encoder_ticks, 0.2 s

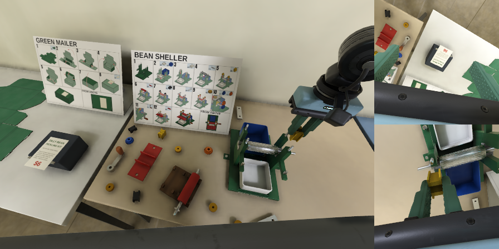R joints 126 67 -96 121 -82 93 -108, 412 -313 1011, -1 0 -100, 30 95 0, 18. L joints 41 124 14 118 135 -101 31, 291 391 1231, 0 0 -100, 0 100 0, 110. Torso joints 437. Base. Head -3 50. Camera 174 -4 1343, 64 -3 -77, -5 -100 0
3477,2807,960,3428,1110,3101,820,18,2518,3453,2204,3388,3581,902,2400,110,437,0,0,2048,2016,2622

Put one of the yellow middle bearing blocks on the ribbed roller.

3449,2813,951,3432,1076,3074,791,1,2518,3453,2204,3388,3581,902,2400,110,437,0,0,2048,2016,2622
